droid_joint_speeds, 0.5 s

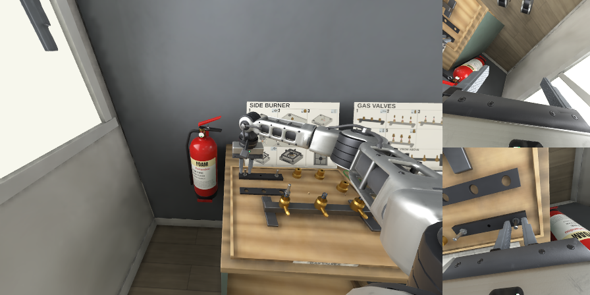R joints 74 55 -77 77 -99 88 -127, 508 -368 51, 0 0 -100, 52 85 0, 23. L joints 147 3 -133 45 -27 111 -150, 455 100 476, 0 0 -100, 0 100 0, 110. Torso joints 429. Base. Head -29 32. Camera 119 -43 465, 75 -41 -52, -48 -88 0

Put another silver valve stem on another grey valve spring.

[-0.02, 0.00, 0.00, -0.01, 0.00, -0.03, -0.01, 0.94, 0.00, 0.00, 0.00, 0.00, 0.00, 0.00, 0.00, 0.00, 0.000, 0.000, 0.000, 0.000, 0.00, 0.00]
